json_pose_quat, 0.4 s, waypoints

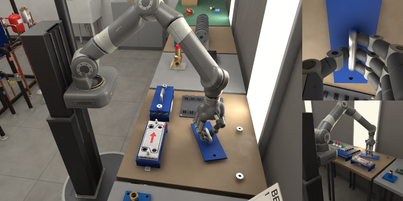R 622 -166 909, 0 0 -100, -98 -19 0, 7, tips 0 -17 175, 30 14 178, 0 14 178, -30 15 178. Base. Camera 483 -961 1647, -11 81 -58, 99 9 -5
{"arm": {"position": [0.622, -0.166, 0.909], "rotation": [0.001, 0.770, -0.638, 0.000], "gripper": 0.007, "thumb": [0.000, -0.017, 0.175], "index": [0.030, 0.014, 0.178], "middle": [0.000, 0.014, 0.178], "ring": [-0.030, 0.015, 0.178]}, "base": [0.000, 0.000, 0.000]}

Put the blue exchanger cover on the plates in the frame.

{"arm": {"position": [0.587, -0.173, 0.985], "rotation": [0.000, 0.759, -0.651, 0.002], "gripper": 0.000, "thumb": [0.000, 0.009, 0.162], "index": [0.030, -0.003, 0.171], "middle": [0.000, 0.000, 0.172], "ring": [-0.030, 0.001, 0.172]}}
